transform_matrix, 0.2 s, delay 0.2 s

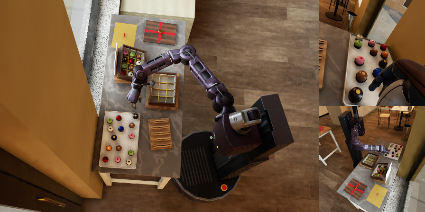R 468 -306 911, -14 20 -97, 67 74 6, 21, tips 12 16 105, 13 63 105, 6 37 62, -8 34 55, -18 33 50. Base. Camera 610 319 2683, -14 -32 -94, -98 20 8
matrix: -0.732 0.667 -0.136 0.468 0.639 0.742 0.204 -0.306 0.237 0.062 -0.970 0.911; gripper: 0.021; thumb: 0.012 0.016 0.105; index: 0.013 0.063 0.105; middle: 0.006 0.037 0.062; ring: -0.008 0.034 0.055; little: -0.018 0.033 0.050
base: 0.000 0.000 0.000

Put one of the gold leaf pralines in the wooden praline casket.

matrix: -0.516 0.837 -0.181 0.483 0.780 0.547 0.303 -0.274 0.353 0.015 -0.936 0.903; gripper: 0.022; thumb: 0.013 0.016 0.105; index: 0.013 0.062 0.105; little: -0.018 0.033 0.049
